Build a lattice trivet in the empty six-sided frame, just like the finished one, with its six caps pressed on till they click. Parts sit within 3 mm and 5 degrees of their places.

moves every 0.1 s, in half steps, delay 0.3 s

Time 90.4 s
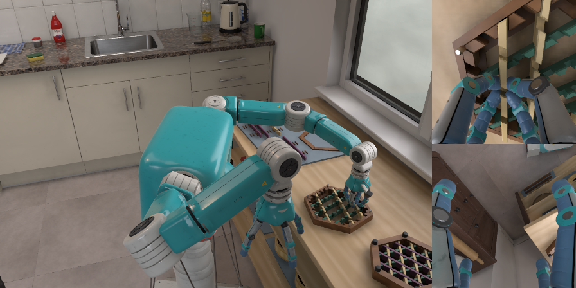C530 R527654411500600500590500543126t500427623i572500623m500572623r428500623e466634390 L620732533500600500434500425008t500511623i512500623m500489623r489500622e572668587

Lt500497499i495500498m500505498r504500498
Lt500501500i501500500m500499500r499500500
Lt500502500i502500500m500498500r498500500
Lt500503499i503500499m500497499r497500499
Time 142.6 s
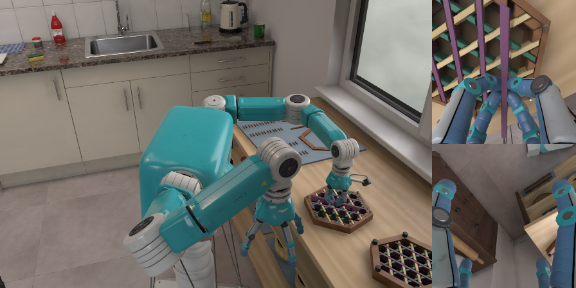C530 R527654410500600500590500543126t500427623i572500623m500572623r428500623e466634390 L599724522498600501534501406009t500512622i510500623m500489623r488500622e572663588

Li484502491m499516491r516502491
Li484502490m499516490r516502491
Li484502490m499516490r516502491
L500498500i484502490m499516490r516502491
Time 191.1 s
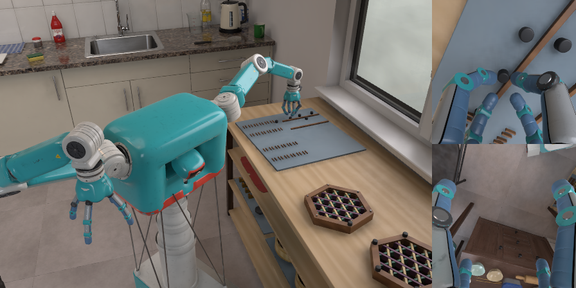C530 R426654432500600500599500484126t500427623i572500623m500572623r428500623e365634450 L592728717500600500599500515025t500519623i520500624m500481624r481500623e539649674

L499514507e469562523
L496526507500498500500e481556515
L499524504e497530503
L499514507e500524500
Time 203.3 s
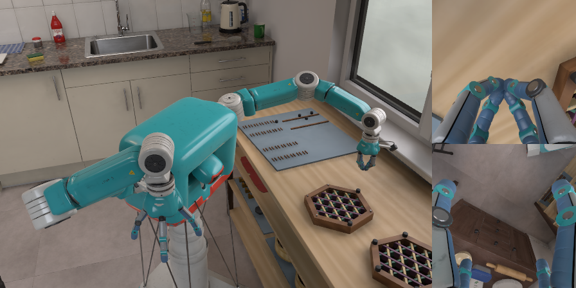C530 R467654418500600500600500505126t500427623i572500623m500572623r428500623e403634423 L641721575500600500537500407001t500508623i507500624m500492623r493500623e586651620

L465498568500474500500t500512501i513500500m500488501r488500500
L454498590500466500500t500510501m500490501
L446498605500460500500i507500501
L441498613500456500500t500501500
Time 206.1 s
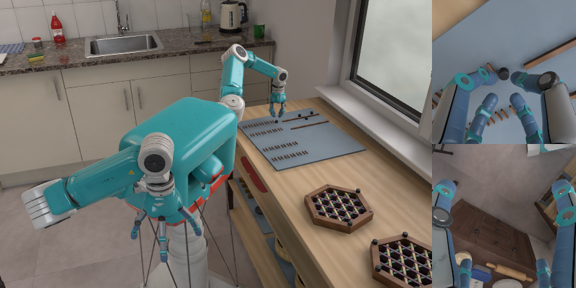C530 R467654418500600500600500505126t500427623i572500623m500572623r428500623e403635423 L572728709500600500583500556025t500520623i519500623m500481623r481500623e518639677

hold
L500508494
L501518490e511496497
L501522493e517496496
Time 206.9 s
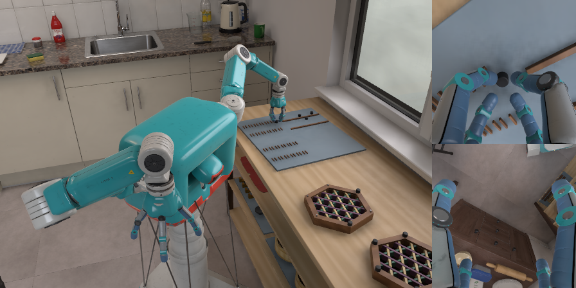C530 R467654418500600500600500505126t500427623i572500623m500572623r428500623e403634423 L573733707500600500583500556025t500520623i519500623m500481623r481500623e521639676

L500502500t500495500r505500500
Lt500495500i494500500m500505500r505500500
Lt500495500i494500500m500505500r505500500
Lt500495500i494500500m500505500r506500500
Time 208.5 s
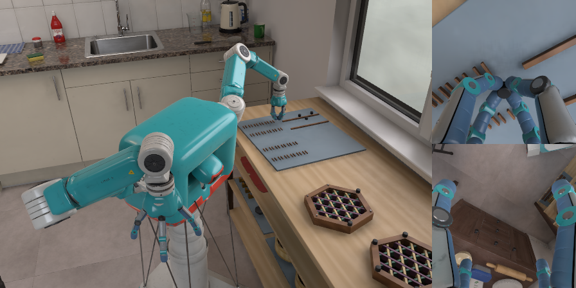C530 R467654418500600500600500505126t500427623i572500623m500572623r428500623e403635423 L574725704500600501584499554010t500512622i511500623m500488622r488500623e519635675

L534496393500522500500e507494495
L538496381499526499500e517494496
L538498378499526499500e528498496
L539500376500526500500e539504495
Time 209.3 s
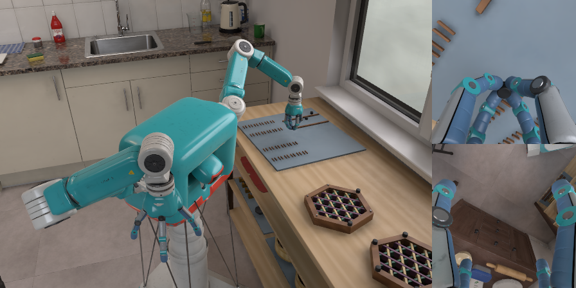C530 R467654418500600500600500505126t500427623i572500623m500572623r428500623e403635423 L588723660500600500597500525010t500512622i511500623m500488622r488500623e526633673

L539498379500526500500
L538498378500526500500
L538498378500526500500
L538498378499524499500
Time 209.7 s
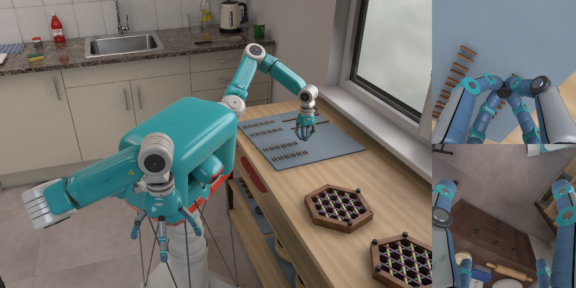C530 R467654418500600500600500505126t500427623i572500623m500572623r428500623e403634423 L597723630500600500600500503010t500512622i511500623m500488622r488500623e542639670

L538498378499524499500
L538496378500526500500
L538496378500526500500
L538498378500526500500e578532411
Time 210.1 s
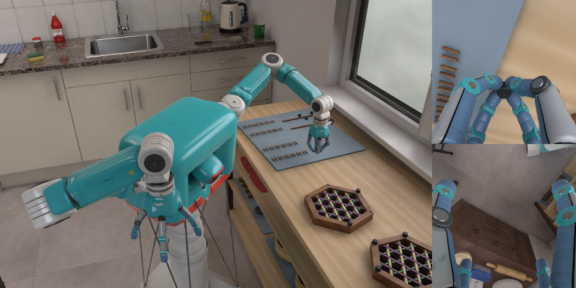C530 R467654418500600500600500505126t500427623i572500623m500572623r428500623e403634423 L605723607500600500599500487010t500512622i511500623m500488622r488500623e561648661

L538498378499526499500
L538496378499526499500
L538496378499526499500
L538496381500524500500
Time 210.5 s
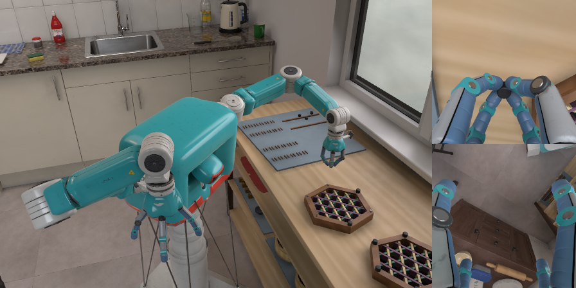C530 R467654418500600500600500505126t500427623i572500623m500572623r428500623e403635423 L613723580500600500595500467010t500512622i511500623m500488622r488500623e578655642

L536498379500524500500
L536498379499526499500
L536498382500526497500
L534496391500524497500
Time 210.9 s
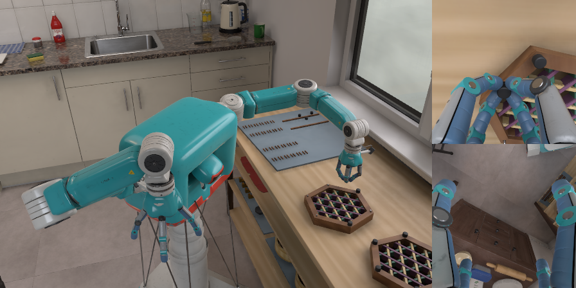C530 R467654418500600500600500505126t500427623i572500623m500572623r428500623e403635423 L623723550499600500585501448010t500512622i511500623m500488622r488500623e588661616

L529496408500518497500
L522498431499514499500
L515500457499510499500
L507500480
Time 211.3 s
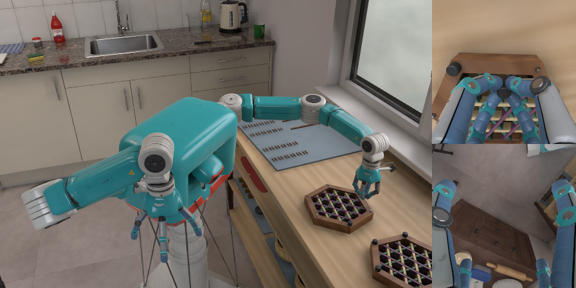C530 R467654418500600500600500505126t500427623i572500623m500572623r428500623e403635423 L630723527500600500576500435010t500512622i511500623m500488622r488500623e588665588

L503500494
hold
L499498501
hold
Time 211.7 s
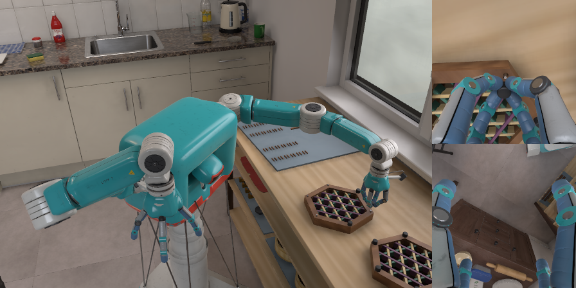C530 R467654418500600500600500505126t500427623i572500623m500572623r428500623e403634423 L631724523500600500574500432010t500512622i511500623m500488622r488500623e585666579

hold
hold
hold
hold
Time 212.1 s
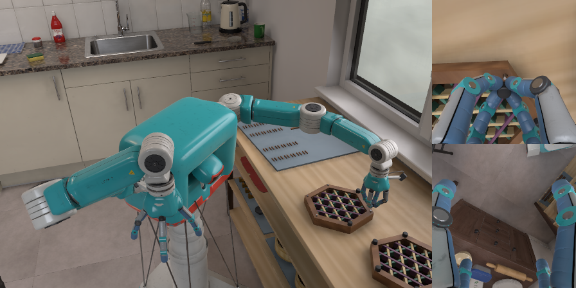C530 R467654418500600500600500505126t500427623i572500623m500572623r428500623e403634423 L631724523500600499574499432010t500512622i511500623m500488622r488500623e585666579

L499496501
hold
hold
L499508499
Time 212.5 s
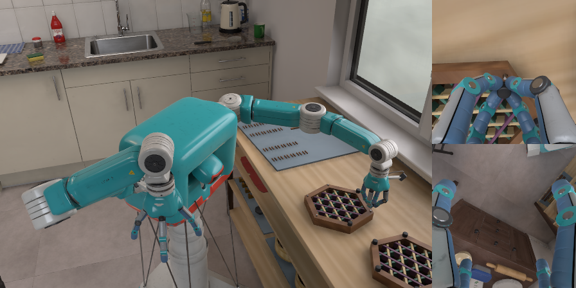C530 R467654418500600500600500505126t500427623i572500623m500572623r428500623e403634423 L631724523500600499574499432010t500512622i511500623m500488622r488500623e585666579

L499518499
L499518499
L499514501
L499508501
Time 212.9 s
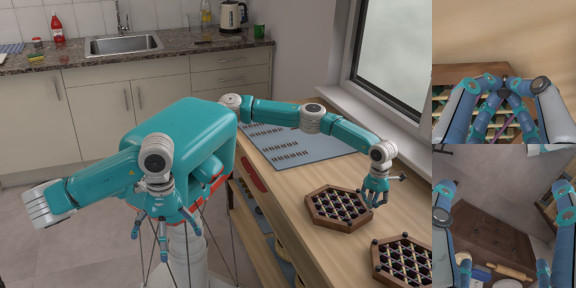C530 R467654418500600500600500505126t500427623i572500623m500572623r428500623e403634423 L631726523500600499574500432010t500512622i511500623m500488622r488500623e585667579

L499504501
L499502499
L499504499
L499504501
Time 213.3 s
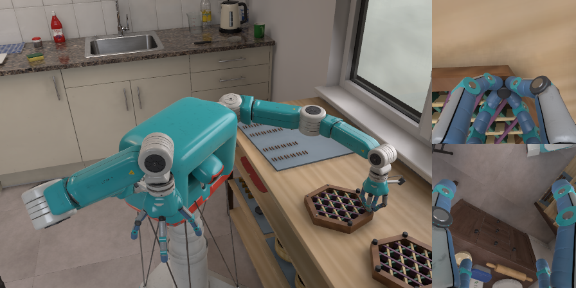C530 R467654418500600500600500505126t500427623i572500623m500572623r428500623e403634423 L631728523500600499574499432010t500512622i511500623m500488622r488500623e585668579

L499502501
hold
L499498501
hold
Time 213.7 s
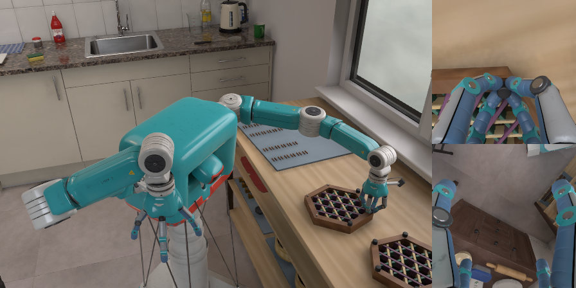C530 R467654418500600500600500505126t500427623i572500623m500572623r428500623e403634423 L631730523500600499574499432010t500512622i511500623m500488622r488500623e585669578

hold
Lt500496498i494500497m500506497r506500497
Lt500499500i499500500m500501500r501500500
Lt500502500i501500500m500499500r499500500
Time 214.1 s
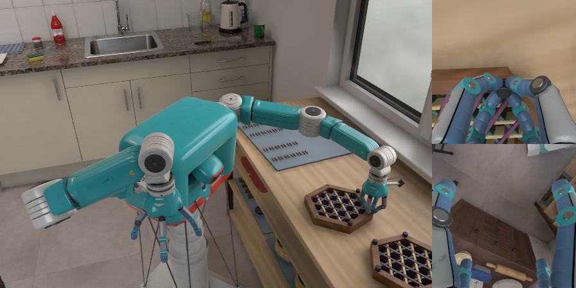C530 R467654418500600500600500505126t500427623i572500623m500572623r428500623e403634423 L631730523500600499574499432010t500512622i511500623m500488622r488500623e585669578

Lt500503500i503500500m500497500r498500500
Lt500503499i503500499m500497499r497500499
hold
Li503500500r498500500
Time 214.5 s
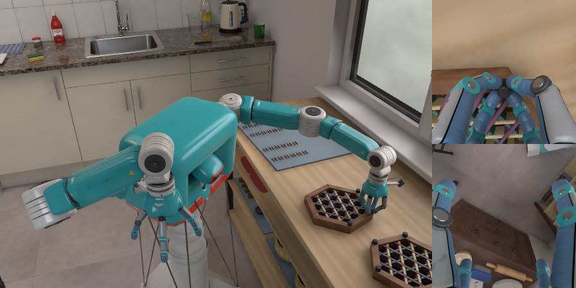C530 R467654418500600500600500505126t500427623i572500623m500572623r428500623e403634423 L631730523500600499574499432014t500514623i513500623m500486623r486500623e585669578

Lt500501501m500499501
L499490501t500501501m500499501
L497476500t500501501m500499501
L496472499t500495500i496500500m500504500r504500500
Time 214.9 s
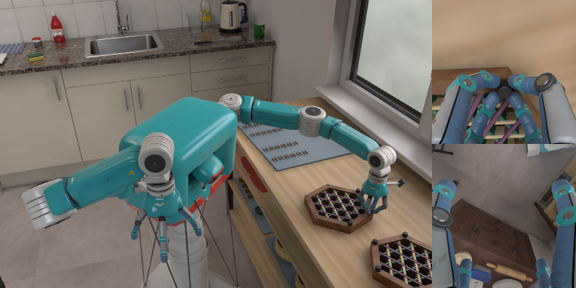C530 R467654418500600500600500505126t500427623i572500623m500572623r428500623e403634423 L631730523500600499574500432019t500516623i516500623m500484623r484500623e585669579

L497480500m500505500
L499492501501500501500t500495500i495500500m500505500r504500500
Lt500495500i495500500m500505500r505500500
L499498499t500495500i495500500m500505500
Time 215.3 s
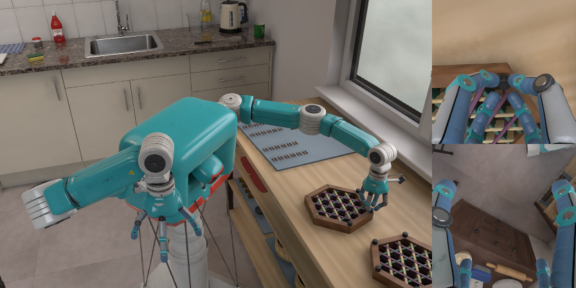C530 R467654418500600500600500505126t500427623i572500623m500572623r428500623e403634423 L631726523500600499574499432014t500513623i514500623m500486623r486500623e585667579

Lt500495500i495500500m500505500r505500500
L499502501t500495500i495500500m500506500r505500500
L499506501t500495500i494500500m500506500r505500500
L499508501i494500499r506500499
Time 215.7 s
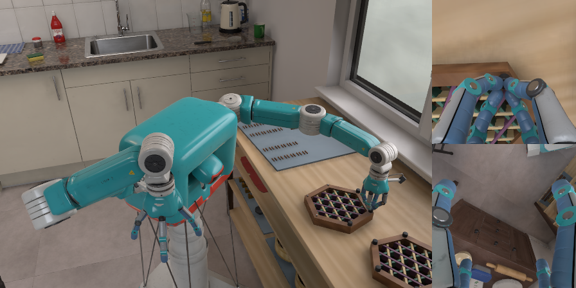C530 R467654418500600500600500505126t500427623i572500623m500572623r428500623e403634423 L631726523500600500574500432002t500507624i509500624m500491624r490500623e585667578

L499512501t500496498i495500497m500506497r505500497
L499516501t500493495i490500493m500510493r510500494
Lm500511493
hold
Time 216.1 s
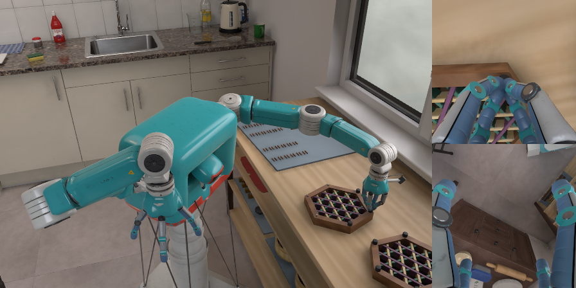C530 R466654418500600500600500505126t500427623i572500623m500572623r428500623e403634423 L631727523500600500574500433001t500506625i508500625m500492625r492500624e585667578

L499512501m500511494
hold
L499506501
L499496501
L499484501
L499470501
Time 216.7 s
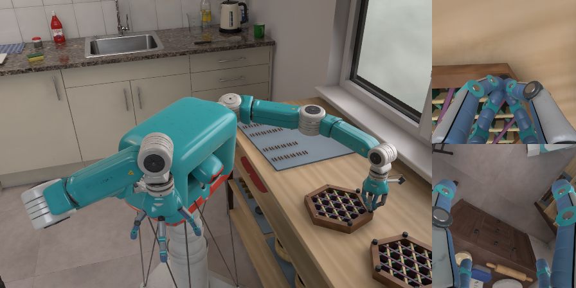C530 R466654418500600500600500505126t500427623i572500623m500572623r428500623e403635423 L631727523500600500574500433001t500507624i508500624m500492624r492500624e585668578

L497464500t500492496i489500494m500510494r510500494
L497470500t500492495i488500493m500512493r511500493
L500480500t500491495i487500493m500513493r513500493
Lt500490494i486500492m500514492r514500492
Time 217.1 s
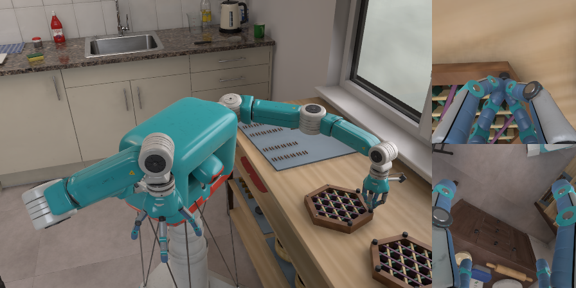C530 R467654418500600500600500505126t500427623i572500623m500572623r428500623e403634423 L631722523500600500574500432000t500506623i507500623m500494623r493500623e585665578

L499496501
Lt500493496i490500494m500510494r510500494
Lt500496498i494500497m500505497r505500497
Li495500497r504500497 B500500498
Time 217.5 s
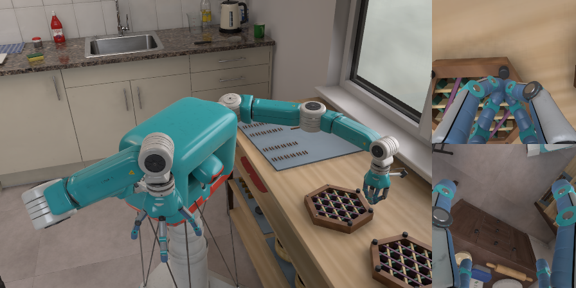C530 R467654418500600500600500505126t500427623i572500623m500572623r428500623e403634423 L631720523500600500574500432000t500505623i507500623m500494623r493500623e585664578

Lt500496498 B500500492
B500500482
B501500471
L496496499t500496498r505500498 B501499463
B500498456
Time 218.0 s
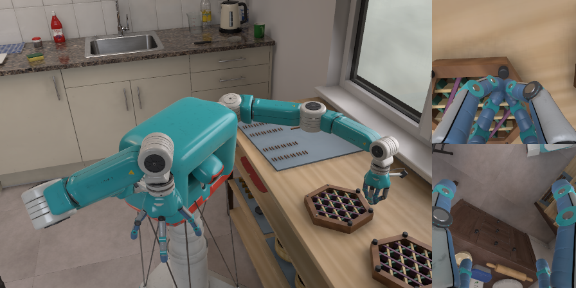C530 R464654418500600500600500503126t500427623i572500623m500572623r428500623e401635424 L631720519500600500572500431000t500506623i508500623m500493623r492500623e586664576

L500498497 B501496448
R497498500 Li495500497 B501494442
L499498499500502500500 B501492437
L499498501 B501490433
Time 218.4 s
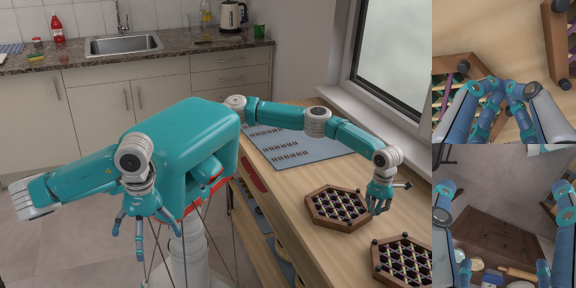C530 R448654420500600500599500490126t500427623i572500623m500572623r428500623e386635434 L626720499500600500563500422000t500506623i508500623m500493623r492500623e589664560

B502488430
L500498497t500497497 B501485431
B500483429
B500480429
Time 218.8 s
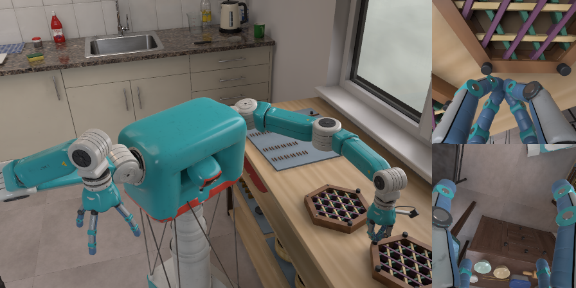C530 R422654427500600500595500469126t500427623i572500623m500572623r428500623e364635454 L613720465500600500544500410000t500506623i508500623m500493623r492500623e590664534

Lt500496498i495500498 B499477426
R499500499 B499475429
B499472432
B499468437
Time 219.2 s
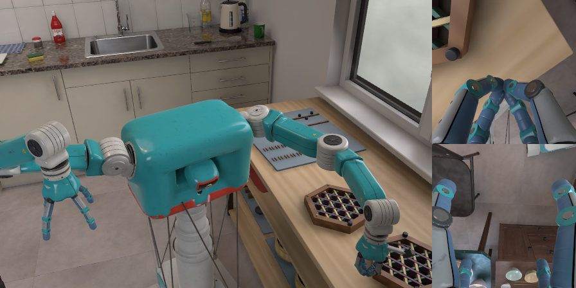C530 R396654440500600500585500447126t500427623i572500623m500572623r428500623e347635480 L591720432500600500521500402000t500506623i508500623m500494623r492500623e584664504

B498465446
B498463449
B498461450
B499459453
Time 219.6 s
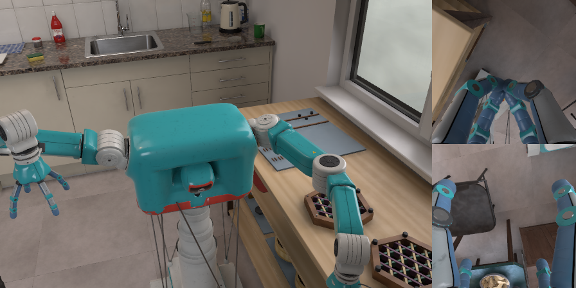C530 R378654456500600500572500431126t500427623i572500623m500572623r428500623e337635507 L566720409500600500501500400000t500506623i508500623m500494623r492500623e574664479

B500457453
B502456458
R499498499 B503454468
L499498501 B505453479
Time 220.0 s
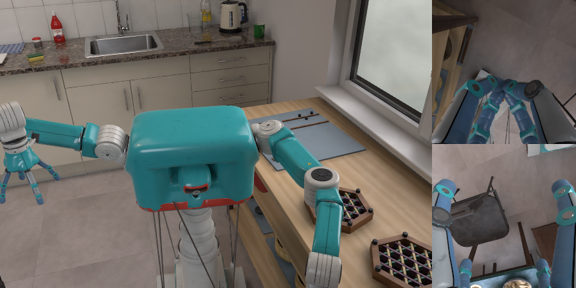C530 R366654471500600500561500421126t500427623i572500623m500572623r428500623e334635526 L545720396500600500486500401000t500506623i508500623m500494623r492500623e565664465

L504496504
B503451511
L506500500500498500500 B495450526
R506494503 L509498502 B483453514
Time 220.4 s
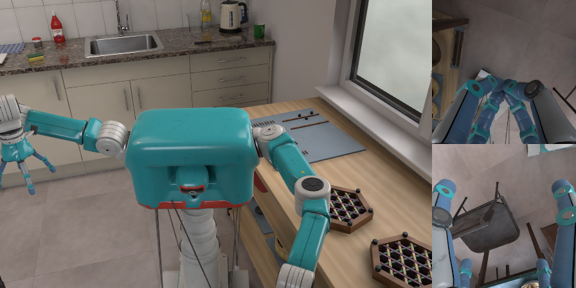C530 R360654480500600500554500416126t500427623i572500623m500572623r428500623e333635538 L532720390500600500477500403000t500506623i508500623m500494623r492500623e558664457

B474455511
B468457522
L504500501 B461458534
R503498500 L504500501 B455460543
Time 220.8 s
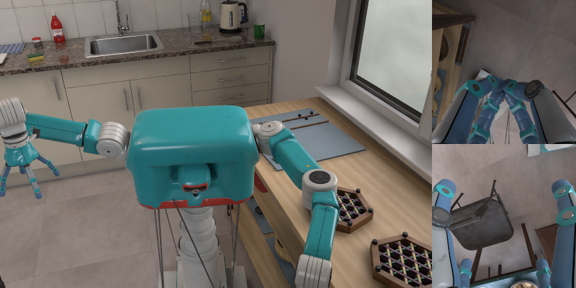C530 R368654473500600500563500423126t500427623i572500623m500572623r428500623e334635528 L550720404500600500490500401000t500506623i508500623m500494623r492500623e568664478

B450463548
R500496503 L499494504 B448467549
Lt500497498 B446469554
L501498501 B447472553
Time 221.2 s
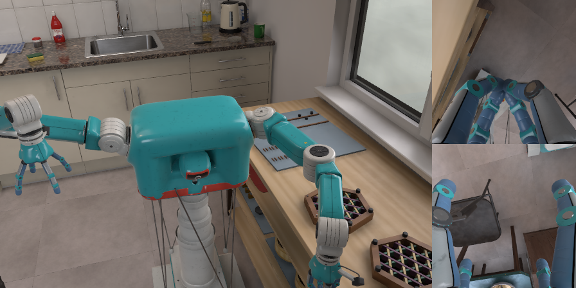C530 R379654476500600500576500435126t500427623i572500623m500572623r428500623e336634523 L570720440500600500507500400000t500506623i508500623m500494623r492500623e575664518

R499498501 B449476549
B453479545
B457481540
B463484530
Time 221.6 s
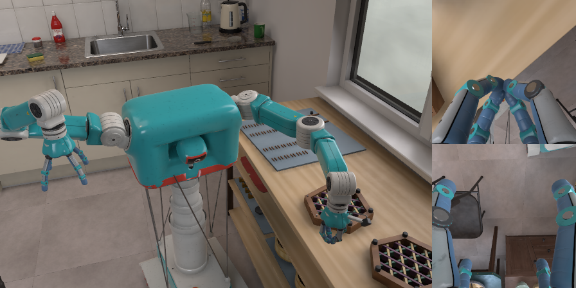C530 R392654482500600500588500453126t500427623i572500623m500572623r428500623e340634518 L586720488500600500528500404000t500507623i508500623m500494623r492500623e575664565

B470487520
L500498497 B478489508
R500500500 B487490495
hold
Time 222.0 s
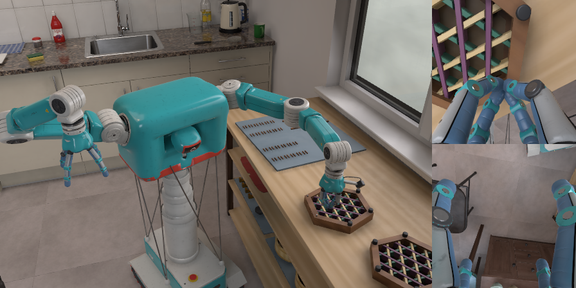C530 R402654488500600500595500469126t500427623i572500623m500572623r428500623e345634515 L593720528500600500545500411000t500507623i508500623m500494623r492500623e570664596

hold
hold
hold
hold
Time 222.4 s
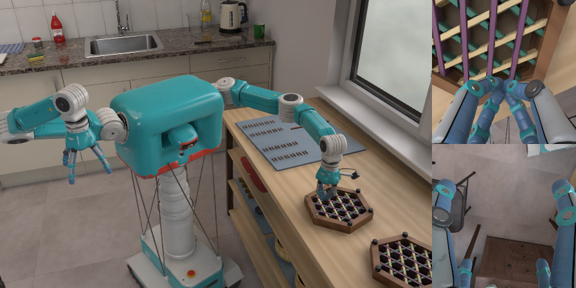C530 R400654490500600500595500468126t500427623i572500623m500572623r428500623e342635518 L591720528500600500544500410000t500507623i508500623m500494623r492500623e568664597

hold
hold
hold
hold
